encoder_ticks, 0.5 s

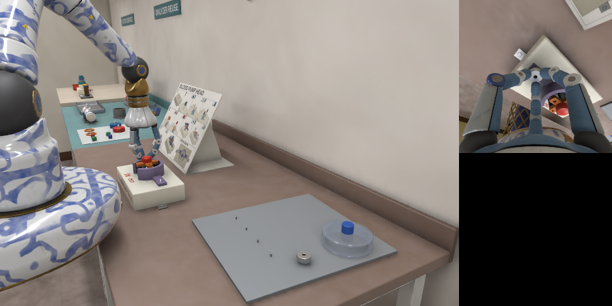R joints -78 40 -39 110 37 42 96, 354 325 83, 0 0 -100, 20 -98 0, 18, tips 0 -17 146, 16 8 147, -14 9 145. Torso joints 574. Base. Camera 135 -679 411, 43 85 -31, 89 -46 -2
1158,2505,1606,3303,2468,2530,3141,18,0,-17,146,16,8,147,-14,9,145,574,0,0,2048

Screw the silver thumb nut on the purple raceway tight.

1050,2581,1455,3305,2617,2599,3746,1,0,-12,144,7,5,143,-10,5,143,575,0,0,2048
